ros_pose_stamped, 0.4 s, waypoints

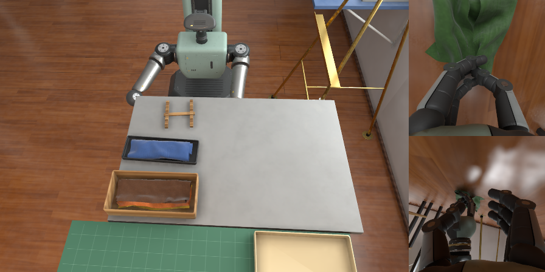R 588 -19 93, 24 62 -75, -95 0 -31, 40, tips 0 -30 145, 23 28 146, 0 28 147, -23 28 147. L 668 119 32, 31 25 -91, 95 -2 32, 0, tips 0 -2 142, 23 8 143, 0 -13 149, -23 3 143. Base. Camera 1513 134 1870, -54 -6 -84, -5 100 -4
right_pose: {position: {x: 0.5875, y: -0.0193, z: 0.0927}, orientation: {x: -0.696, y: 0.623, z: 0.126, w: 0.334}}
right_gripper: {position: 0.0404}
right_thumb: {thumb_x: 0.0000, thumb_y: -0.0298, thumb_z: 0.1445}
right_index: {index_x: 0.0230, index_y: 0.0281, index_z: 0.1463}
right_middle: {middle_x: 0.0000, middle_y: 0.0282, middle_z: 0.1466}
right_ring: {ring_x: -0.0230, ring_y: 0.0280, ring_z: 0.1466}
left_pose: {position: {x: 0.6679, y: 0.1188, z: 0.0316}, orientation: {x: 0.683, y: 0.701, z: 0.205, w: 0.025}}
left_gripper: {position: 0.0000}
left_thumb: {thumb_x: 0.0000, thumb_y: -0.0024, thumb_z: 0.1420}
left_index: {index_x: 0.0230, index_y: 0.0078, index_z: 0.1426}
left_middle: {middle_x: 0.0000, middle_y: -0.0128, middle_z: 0.1489}
left_ring: {ring_x: -0.0230, ring_y: 0.0033, ring_z: 0.1435}
base: {forward: 0.0000, left: 0.0000, turn_left: 0.000}

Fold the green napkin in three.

right_gripper: {position: 0.0409}
right_thumb: {thumb_x: 0.0000, thumb_y: -0.0304, thumb_z: 0.1445}
right_index: {index_x: 0.0230, index_y: 0.0279, index_z: 0.1464}
right_middle: {middle_x: 0.0000, middle_y: 0.0285, middle_z: 0.1467}
right_ring: {ring_x: -0.0230, ring_y: 0.0279, ring_z: 0.1467}
left_pose: {position: {x: 0.6683, y: 0.1185, z: 0.0370}, orientation: {x: 0.683, y: 0.701, z: 0.205, w: 0.025}}
left_gripper: {position: 0.0004}
left_thumb: {thumb_x: 0.0000, thumb_y: -0.0125, thumb_z: 0.1359}
left_index: {index_x: 0.0230, index_y: 0.0082, index_z: 0.1424}
left_middle: {middle_x: 0.0000, middle_y: 0.0024, middle_z: 0.1429}
left_ring: {ring_x: -0.0230, ring_y: 0.0038, ring_z: 0.1433}
base: {forward: 0.0001, left: 0.0002, turn_left: 0.000}
